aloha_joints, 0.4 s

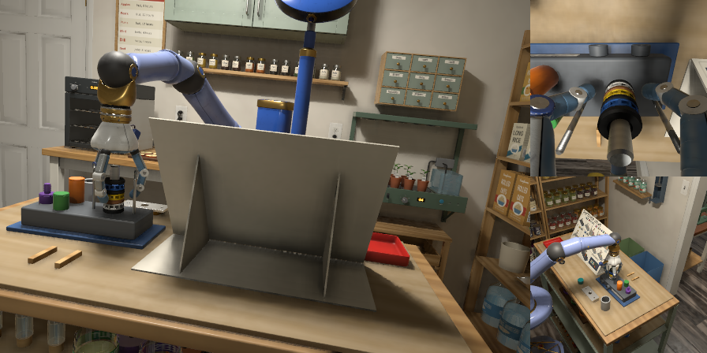R joints 19 41 40 66 -26 81 -65, 611 28 102, 0 -1 -100, 13 99 -1, 61, tips 0 -38 147, 33 19 147, -34 20 147. Torso joints 498. Base. Camera 1144 658 313, -87 -45 -18, -47 88 11
[0.330, 0.722, 0.704, 1.158, -0.453, 1.414, -1.127, 0.43, 0.000, -0.038, 0.147, 0.033, 0.019, 0.147, -0.034, 0.020, 0.147, 0.498, 0.000, 0.000, 0.000]

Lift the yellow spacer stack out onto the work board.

[0.331, 0.721, 0.705, 1.161, -0.453, 1.411, -1.127, 0.36, 0.000, -0.033, 0.147, 0.028, 0.016, 0.147, -0.030, 0.017, 0.147, 0.498, 0.000, 0.000, 0.000]
